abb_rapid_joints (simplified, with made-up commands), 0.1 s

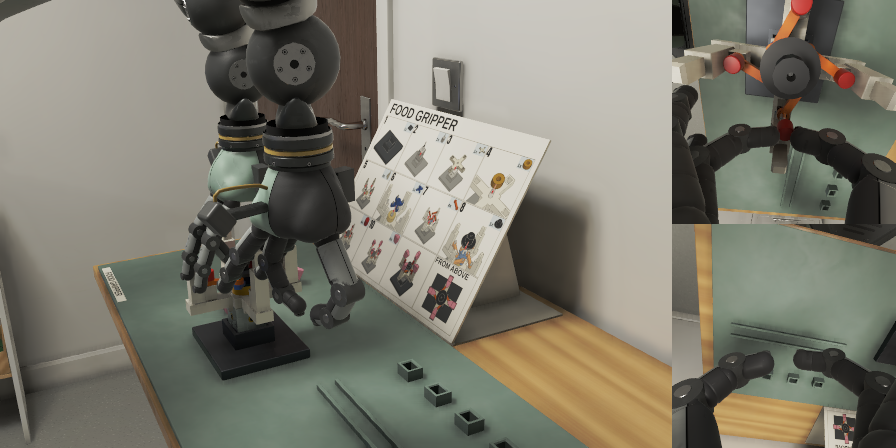R joints 129 58 -127 132 -75 12 53, 402 -290 183, 1 0 -100, -28 96 0, 14, tips 0 -17 129, 23 102 129, 0 15 131, -23 102 129. L joints 109 4 -108 105 -69 14 14, 432 -43 147, 0 0 -100, 100 6 0, 8, tips 0 14 129, 23 -77 145, 0 -11 131, -23 -77 145. Torso joints 780. Base. Camera 172 -856 479, 40 86 -32, 90 -43 -4
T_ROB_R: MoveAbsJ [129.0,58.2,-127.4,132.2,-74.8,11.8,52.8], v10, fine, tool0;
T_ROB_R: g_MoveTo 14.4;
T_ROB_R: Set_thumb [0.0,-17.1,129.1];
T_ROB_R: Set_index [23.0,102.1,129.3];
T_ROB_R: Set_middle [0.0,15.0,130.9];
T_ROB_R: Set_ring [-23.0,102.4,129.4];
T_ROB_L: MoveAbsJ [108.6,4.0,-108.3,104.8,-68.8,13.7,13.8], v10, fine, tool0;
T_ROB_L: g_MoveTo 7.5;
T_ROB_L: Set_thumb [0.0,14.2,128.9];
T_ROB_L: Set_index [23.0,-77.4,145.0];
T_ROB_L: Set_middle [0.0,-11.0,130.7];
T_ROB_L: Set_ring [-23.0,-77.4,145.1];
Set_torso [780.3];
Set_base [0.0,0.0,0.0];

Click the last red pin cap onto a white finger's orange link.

T_ROB_R: g_MoveTo 14.5;
T_ROB_R: Set_thumb [0.0,-16.7,129.1];
T_ROB_R: Set_index [23.0,102.4,129.0];
T_ROB_R: Set_middle [0.0,15.1,130.9];
T_ROB_R: Set_ring [-23.0,102.0,129.7];
T_ROB_L: MoveAbsJ [108.3,3.6,-108.4,104.5,-68.7,13.4,13.9], v20, fine, tool0;
T_ROB_L: g_MoveTo 0.0;
T_ROB_L: Set_thumb [0.0,0.6,120.1];
T_ROB_L: Set_index [23.0,-77.3,145.1];
T_ROB_L: Set_middle [0.0,10.8,115.9];
Set_base [0.0,0.1,0.0];
